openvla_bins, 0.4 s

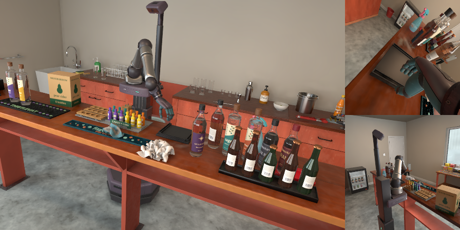R -45 15 1585, -9 93 36, 91 22 -34, 45, tips 15 17 124, 21 77 125, 4 77 125, -12 77 122, -27 79 109. Base. Camera 674, 9 -93 -35

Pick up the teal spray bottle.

128 130 128 128 128 128 121 128 128 128 128 128 128 128 128 128 128 128 128 128 128 128 128 128 128
